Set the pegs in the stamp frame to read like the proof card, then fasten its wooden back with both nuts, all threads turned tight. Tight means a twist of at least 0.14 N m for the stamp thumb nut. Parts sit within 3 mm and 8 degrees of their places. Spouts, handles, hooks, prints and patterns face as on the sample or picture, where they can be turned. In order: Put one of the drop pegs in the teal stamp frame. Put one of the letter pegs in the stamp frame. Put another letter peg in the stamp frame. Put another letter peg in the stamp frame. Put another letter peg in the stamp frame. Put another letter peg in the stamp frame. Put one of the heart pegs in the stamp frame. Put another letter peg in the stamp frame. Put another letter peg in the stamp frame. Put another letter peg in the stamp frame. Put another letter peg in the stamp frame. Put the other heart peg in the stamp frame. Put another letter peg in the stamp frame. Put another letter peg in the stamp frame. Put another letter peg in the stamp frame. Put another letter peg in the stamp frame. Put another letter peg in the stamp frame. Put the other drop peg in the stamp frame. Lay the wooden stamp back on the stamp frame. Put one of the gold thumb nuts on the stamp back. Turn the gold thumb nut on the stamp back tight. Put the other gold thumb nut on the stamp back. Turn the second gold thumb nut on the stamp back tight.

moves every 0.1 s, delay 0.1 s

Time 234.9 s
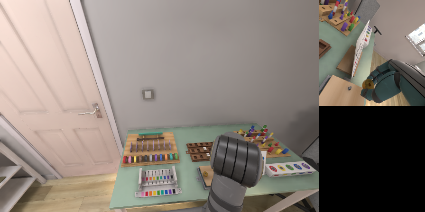C533 R605657329500600499595500469019t513523605i517556605m503554605e539560290

hold
R500501503
hold
hold
hold
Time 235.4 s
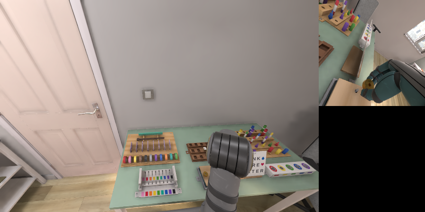C533 R605658331500600500594500467019t513523605i517556605m503554605e539561292

R500503501
R500506501
R500512501
R500516501
R500517501
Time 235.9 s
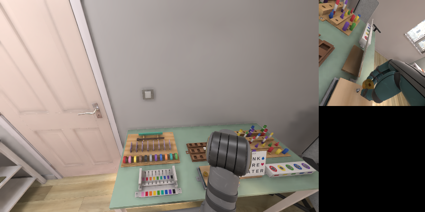C533 R605659332500600500594500467019t513523605i517556605m503554605e539562293

R500514500
hold
Rt499516495
R500501500
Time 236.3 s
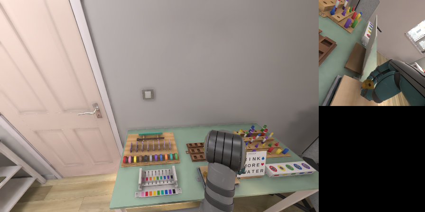C533 R605664332500600500594500467019t513523605i517556605m503554605e540564296

hold
hold
R500500501
hold
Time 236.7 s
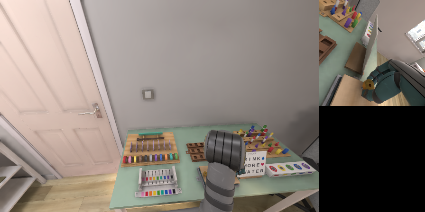C533 R605665332500600500594500467019t511523604i517555605m503555605e540564297

R500501501
R500502501t503516495
R500503501
R500504501
R500504500
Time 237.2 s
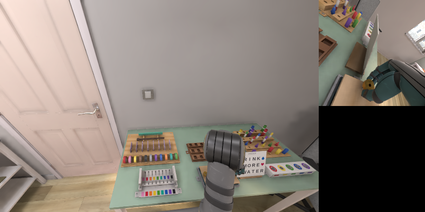C533 R605665332500600500594500467019t512523604i517555605m503554605e540564297

R500504500
R500504500
hold
R500502500
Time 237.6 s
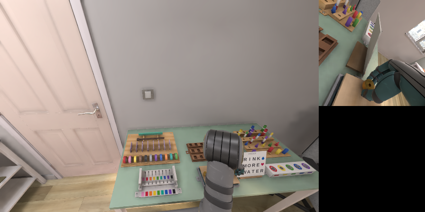C533 R605667332500600500594500467019t513523604i517555605m503554605e540565298

hold
R500500500
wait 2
R500500501500521500500
R500500501500541500500
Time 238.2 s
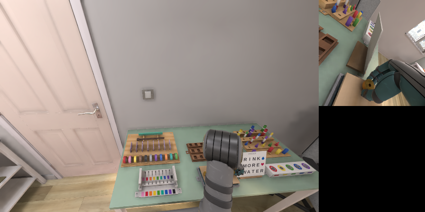C533 R605667332500600500594500467019t513523604i517555605m503554605e540565298

R500500501500558500500e526522522
R500500501500565500500t501516496i500490497e540524517
R500500501501567500500e552525510
R501500501501567500500e557528505
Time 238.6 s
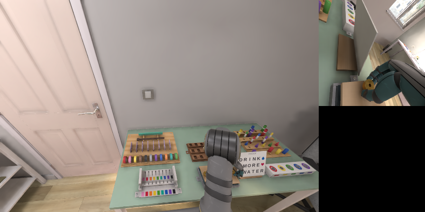C533 R605667332501600500560499420019t512523604i518555605m503554605e550572305

R501500500500567500500e558529498
R501500500500564501500t503515496e556529492
R501500500500547501500
R501500500500528501500
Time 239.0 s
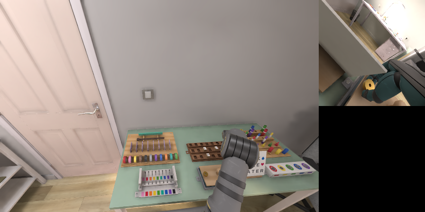C533 R605667332501600500493500400019t511523605i518555605m503555605e567581304

hold
Rt504515496
R500500500
hold
